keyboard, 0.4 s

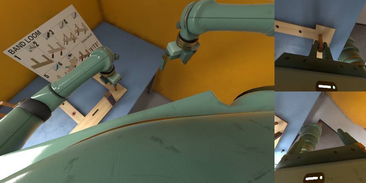R 179 397 307, 1 100 -1, 95 0 31, 110. L -127 524 267, 0 100 0, 80 0 -61, 18. Base. Camera 628, 2 92 39, 100 -2 0

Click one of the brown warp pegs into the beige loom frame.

L> a1 f1 z22
